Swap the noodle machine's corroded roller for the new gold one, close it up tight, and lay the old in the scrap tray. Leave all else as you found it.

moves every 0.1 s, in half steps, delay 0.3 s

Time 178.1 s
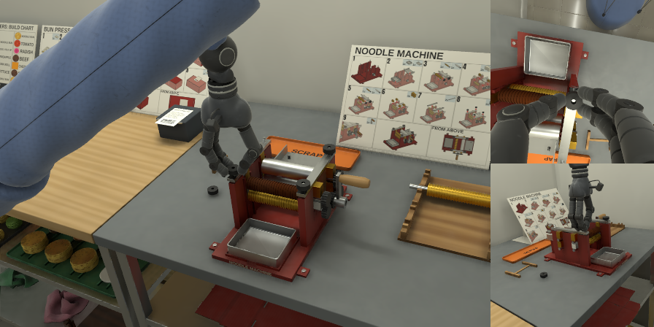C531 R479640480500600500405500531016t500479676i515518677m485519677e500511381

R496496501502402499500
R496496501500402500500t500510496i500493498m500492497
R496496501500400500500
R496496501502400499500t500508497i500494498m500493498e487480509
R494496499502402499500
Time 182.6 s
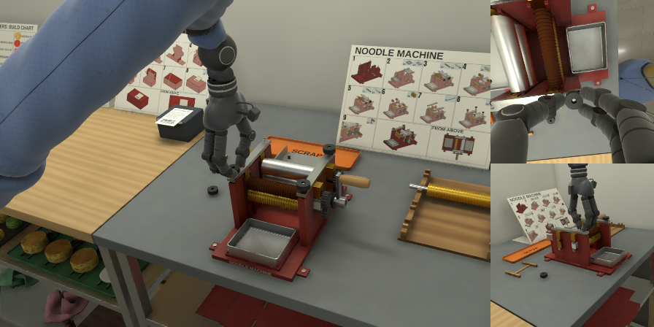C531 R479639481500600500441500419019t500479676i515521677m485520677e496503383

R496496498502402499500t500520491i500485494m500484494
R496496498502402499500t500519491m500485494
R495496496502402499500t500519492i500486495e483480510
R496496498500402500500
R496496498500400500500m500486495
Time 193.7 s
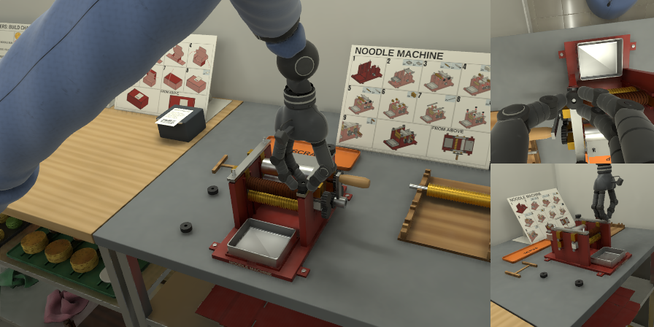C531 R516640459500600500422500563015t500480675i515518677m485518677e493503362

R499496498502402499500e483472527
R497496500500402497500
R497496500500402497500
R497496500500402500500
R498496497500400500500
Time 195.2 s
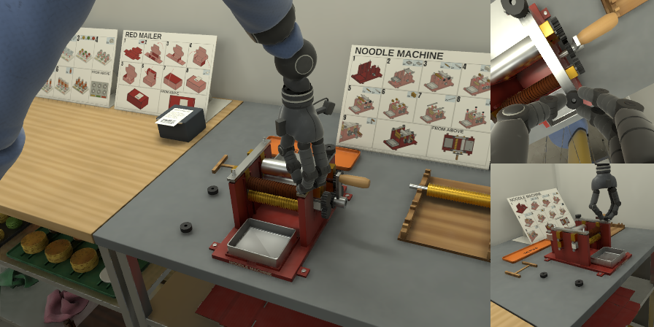C531 R515640460500600500554500416015t500480675i515518677m485518677e475480383

R498494497503408500500t500524489i500482493m500481492
R498494497500442500500
R498496497500478500500
hold
Rt500519492i500486495m500485494
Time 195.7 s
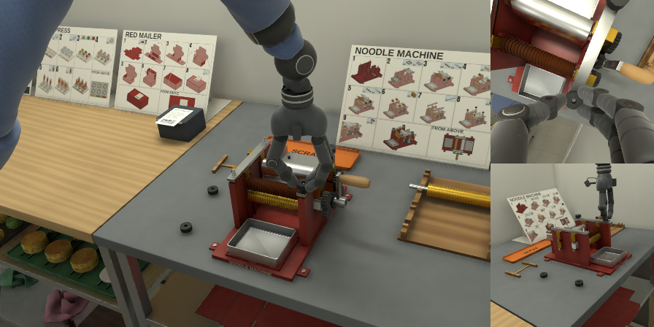C531 R515640460500600500599500486015t500480675i515518677m485518677e468475390

Rt500513495i500491497m500490496
R497494500t500504499i500497499m500496499
R497494500500504500500t500499500i500501500m500501500e519516486
R497492500500518500500t500498500i500502500m500502500e543534457
R499492498500540500500t500497500i500503500m500503500e559548438
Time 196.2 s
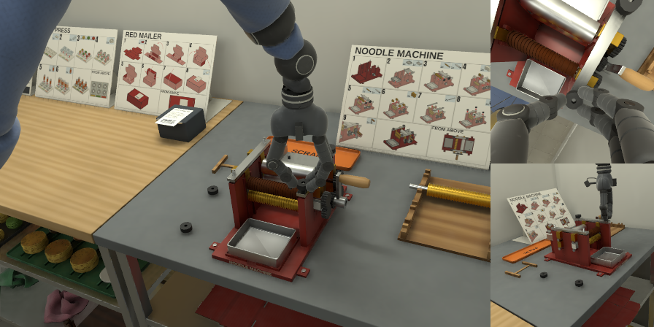C531 R515640459500600500600500490016t500480675i515518677m485518677e467474391

R499494498500568500500t500496499i500504499m500503499e554548449
R498496501500588500500t500495500i500506500m500505500
R498496501500598500500t500495501i500506501
R498498501498600501500t500498501i500504501m500504501
R502498499498600501500t500499501
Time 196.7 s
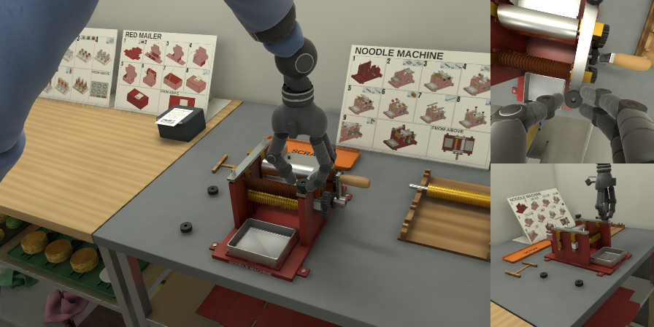C531 R515639460500600500589500455024t500475675i515522677m485522677e476481380

R502498499500600500500
R500496497500600500500
R499496496500600500500
R499498496500600500500
R499498498498600501500
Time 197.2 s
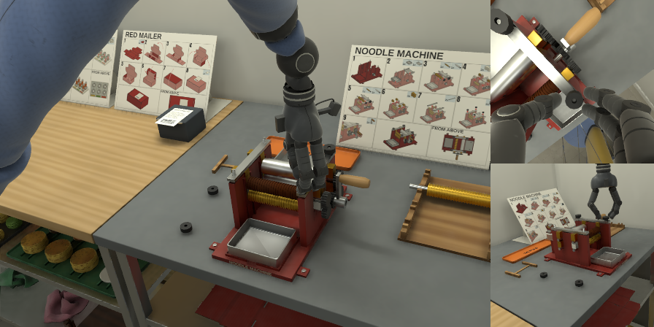C531 R515639460500600500527500404032t500472677i515527678m485527678e483489372

R499498498498600501500
R500496497499600498500
R499498496499600498500e520528490
R496496495500600500500
R496496495498600501500
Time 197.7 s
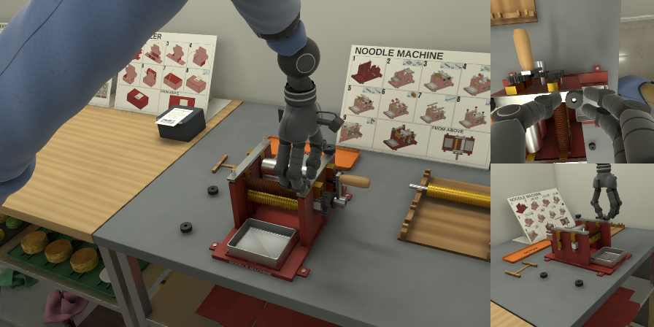C531 R516639460500600500432500427032t500472677i515527678m485527678e490497366

R496498495498600501500
R496498495500600500500
R496498495500600500500
R496498495500600500500
R496498498500598500500
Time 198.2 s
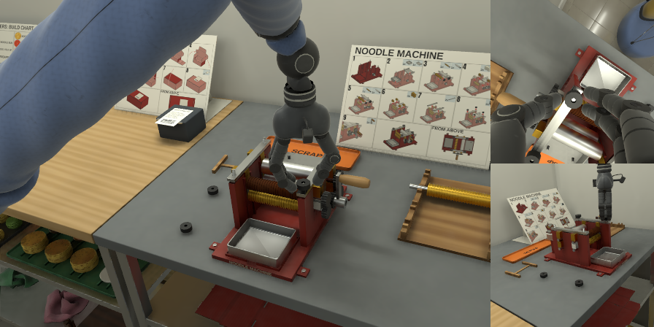C531 R516639459500600500401500510032t500472677i515527678m485527678e494505361

R496496498500594500500e508514501
R496496498500590500500e505504506
R496496498498592501500
R494498499501596502500
R496500498501598502500
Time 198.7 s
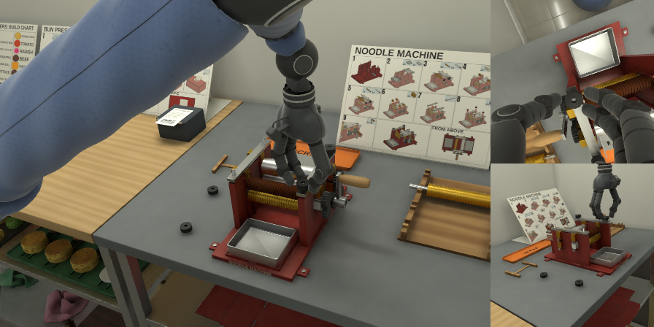C531 R516639459500600500446500584032t500472677i515527678m485527678e498511358

R496498498500600500500
R494498499500600500500
R494498502500600500500t500502500i500499500m500498500
R496498501500600500500t500505500i500496500m500495500
R497498500498598501500t500505500
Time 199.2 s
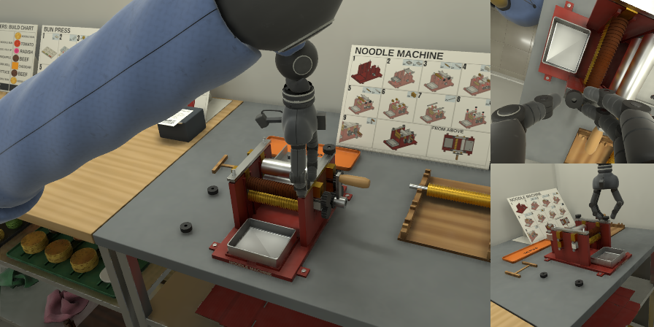C531 R515639458500600500523500597033t500472677i515527678m485527678e501517356

R497500500500570500500t500505500i500496500m500495500
R497500500500530500500t500504500i500496500m500496500
R499498498500478500500t500501500i500496500
R499498498500434500500t500505498i500497499m500496498
R498498497500408500500t500514494i500492497m500490496e490476510
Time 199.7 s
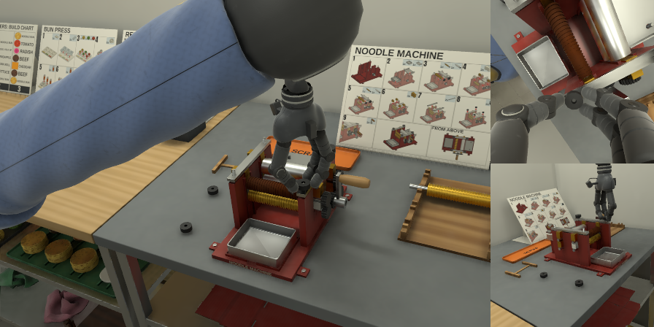C531 R515640459500600500589500546023t500477677i515523678m485522678e504523354

R498496497500400500500t500521491i500487495m500485494
R499496498502402499500t500518493i500488496m500487496
R499494498502402499500m500486495
R499494498500400500500t500516494i500490497m500487496
R499496498500400500500t500515494m500487496
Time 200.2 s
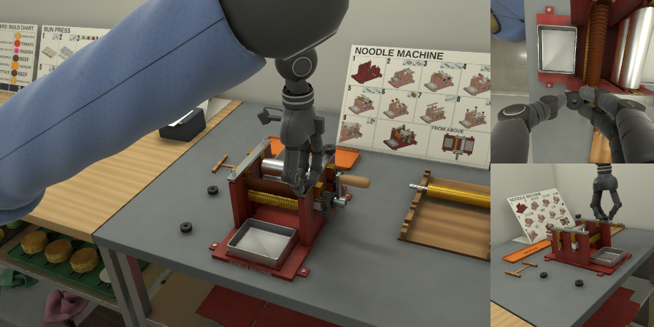C531 R515640459500600499541501591016t500481676i515519677m485519677e502519356

R499496498500402500500t500514494i500492497m500489496
R499496498502402499500t500513495m500490496
R499496498502402499500t500512496i500494498m500491497
R497496500500402500500t500511496
R497496500500402500500e486472522
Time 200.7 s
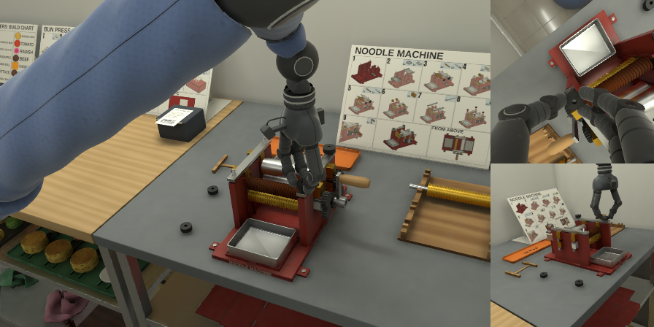C531 R515640459500600500462500592016t500480676i515519677m485519678e498512358

R497496500500402500500m500492497
R497496500502402499500t500511496i500495498
R497496500502400499500t500510496
R497496500500402500500
R497496500500402500500
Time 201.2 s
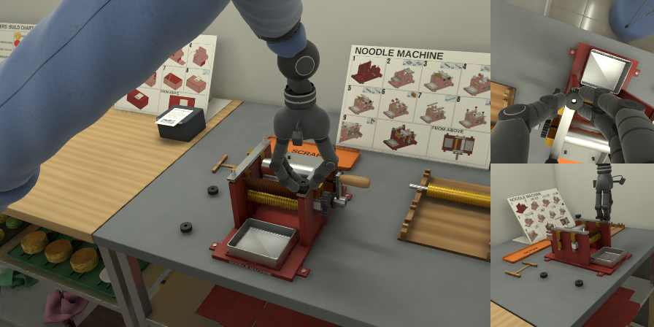C531 R516640459500600500402500518016t500480676i515519677m485519678e494504362

R497496500500400500500t500511496i500494498
R496496498502398499500i500493498m500491497
R496496498502398499500t500512496
R496496498502398499500
R496496498500398500500
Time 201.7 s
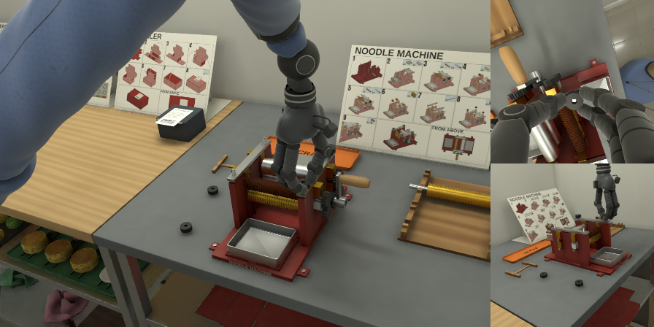C531 R516640460500600500420499440017t500480676i515520677m485519677e489497367

R496496498500398500500e477472534
R496496498502396499500t500510496i500494498m500492497
R498494497502396499500i500495498
R498494497500396500500t500509497m500493498
R498496497500398500500
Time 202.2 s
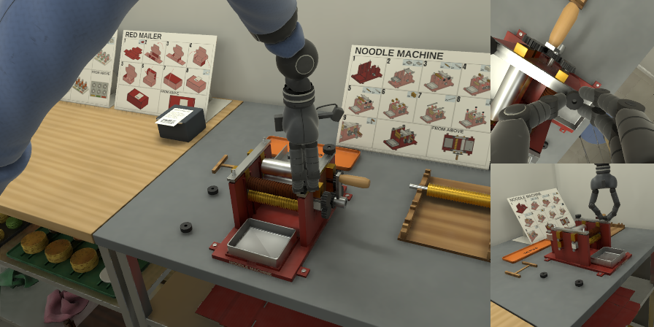C531 R515640460500600500501500400016t500480676i515520677m485519678e483489374

R498496497502396499500
R498496497502396499500
R498496497502400499500
R498496497500432500500
R499496498500470500500
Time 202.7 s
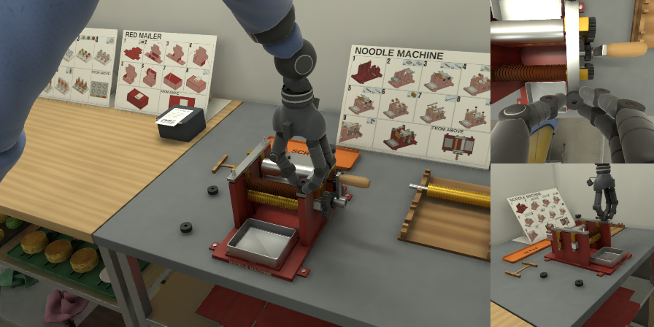C531 R515640460500600500588500452017t500480676i515520677m485520678e476481381

hold
Ri500496499
Rt500507497m500494498
R499494498t500503499i500498500m500497499
R499494498500502500500t500499500i500501500m500501500e519516486
R499492498500516500500t500498500i500502500m500502500e541536461
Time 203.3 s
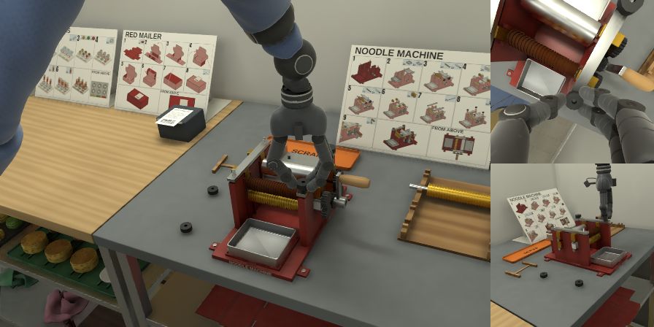C531 R514640460500600499600500491017t500480676i515520677m485519678e472478386

R500492500502536499500t500497500i500503500m500503500e557554442
R500494500502564499500t500496500i500504500m500504500e553554450
R497496500500586500500t500494500i500505500m500505500
R498496501498598501500t500494499
R498496501498600501500t500497500
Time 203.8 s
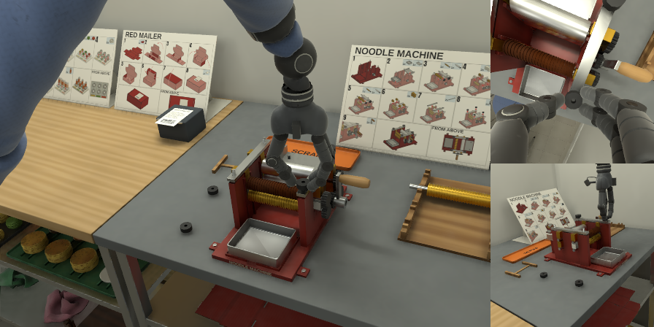C531 R515639460500600500596500473023t500476677i515522678m485522678e478483378

R500496500500600500500
R500498497500600500500m500501500
R500496497500600500500
R499498498500600500500
R500496497500600500500i500500501
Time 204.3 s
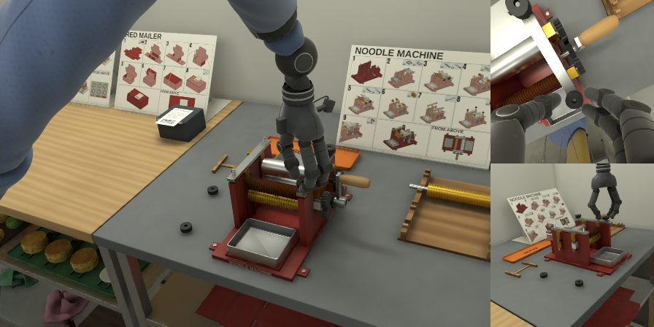C531 R515639460500600500539500408033t500471677i515527678m485526678e486492370

R500498497498600501500
R499498496498600501500
R498498497500600500500
R498496497500600500500
R498496494498600501500
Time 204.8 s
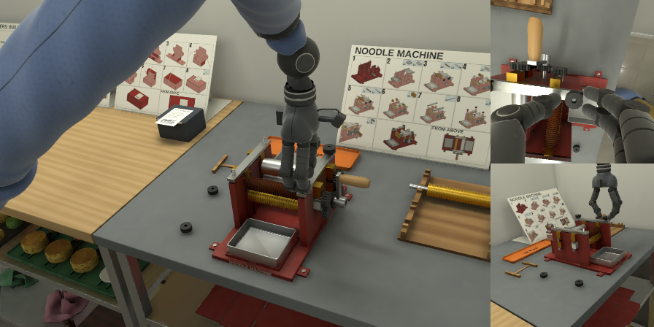C531 R516639460500600500450500413033t500471677i515527678m485527678e491500364

R498498494498600501500
R498498497500598500500
R498496497499596498500
R496496495498592501500e506508505
R496498498500590500500
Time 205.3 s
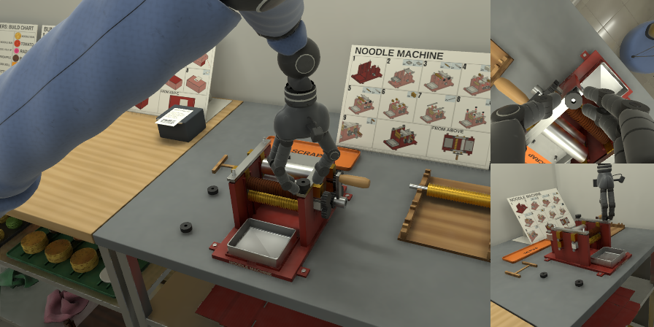C531 R516639459500600500401500488033t500471677i515527678m485527678e496509359

R496498498500594500500
R495498496500598500500
R496496495500600500500
R496496498500600500500
R494496499501600502500
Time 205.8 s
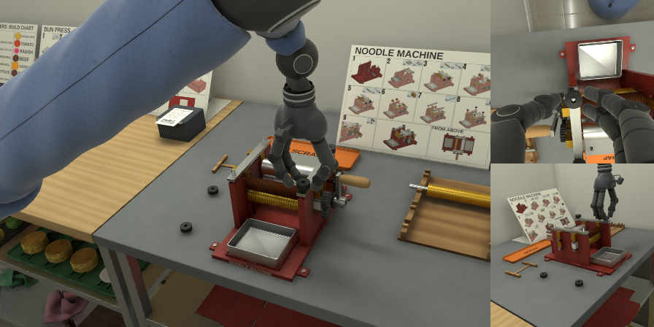C531 R516639459500600500427500568033t500471677i515527678m485527678e499513357

R494498499498600501500
R494498499498600501500
R496498501500600500500
R496498501500600500500
R496498501500600500500t500505500i500494500m500495500
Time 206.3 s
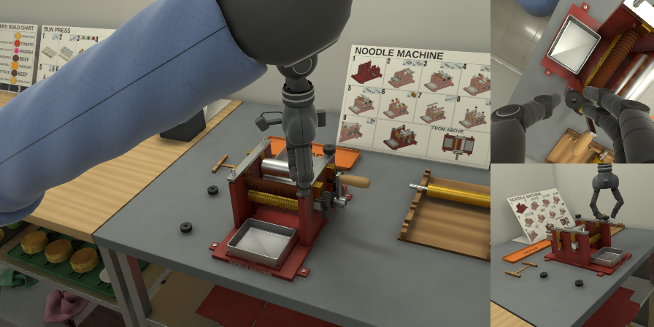C531 R515639458500600500501500600033t500471677i515527678m485527678e502520355

R497500500500600500500
R497500500500578500500t500505500i500494500m500495500e505510504
R497500500500538500500t500505500i500496500m500495500e499492508
R497498500500488500500t500507498i500494498m500495499
R498498497500440500500t500514494i500489495m500490496e491480509
